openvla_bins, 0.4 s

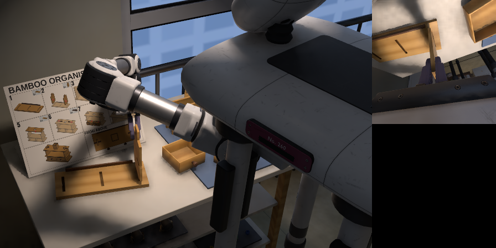R -161 35 1568, 8 98 17, 97 -11 22, 8. Base. Camera 1081, 3 -82 -58

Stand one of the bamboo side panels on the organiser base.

128 133 132 128 128 128 0 128 128 128
